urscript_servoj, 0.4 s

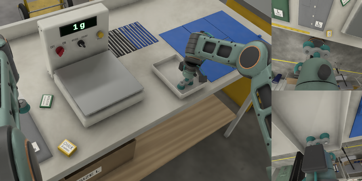R joints 110 32 17 59 39 -43 -53, 623 -505 11, -1 -1 -100, 0 -100 1, 0. L joints 142 -6 11 76 6 -66 7, 622 141 276, 0 0 -100, 0 -100 0, 40. Torso joints 670. Camera 156 165 842, 50 -43 -75, -57 -82 9
servoj([1.9156, 0.5571, 0.3006, 1.0277, 0.6738, -0.7489, -0.9308]) # right
rq_move(255) # right
servoj([2.4866, -0.0989, 0.1956, 1.3219, 0.1040, -1.1580, 0.1192]) # left
rq_move(0) # left
set_torso([0.670])

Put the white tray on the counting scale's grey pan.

servoj([2.0268, 0.4814, 0.3497, 1.0669, 0.8076, -0.7933, -0.9200]) # right
servoj([2.4842, -0.0987, 0.1949, 1.3204, 0.1038, -1.1577, 0.1187]) # left
